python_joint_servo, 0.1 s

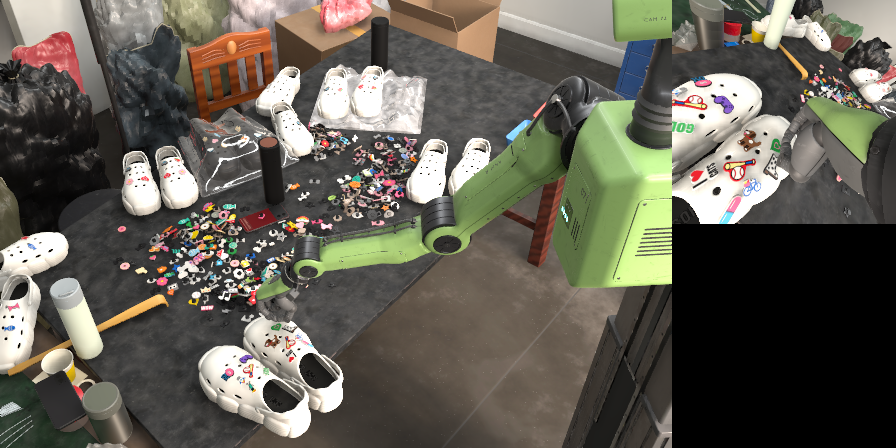R joints 30 10 45 -48 27, 607 -271 94, -9 14 -99, 87 -46 -15, 0, tips 17 41 104, 20 51 106, 6 46 61, -10 43 54. Torso joints 873. Camera 497 752 1301, -2 -74 -67, -100 5 -3
arm.servo_j([0.522, 0.167, 0.785, -0.832, 0.472])
arm.gripper.move(0.000)
arm.move_thumb(0.017, 0.041, 0.104)
arm.move_index(0.020, 0.051, 0.106)
arm.move_middle(0.006, 0.046, 0.061)
arm.move_ring(-0.010, 0.043, 0.054)
torso.move(0.873)

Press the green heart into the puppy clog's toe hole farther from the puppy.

arm.servo_j([0.468, 0.191, 1.004, -1.031, 0.518])
arm.gripper.move(0.018)
arm.move_thumb(0.016, 0.022, 0.106)
arm.move_index(0.018, 0.072, 0.108)
arm.move_middle(0.006, 0.044, 0.070)
arm.move_ring(-0.010, 0.041, 0.065)
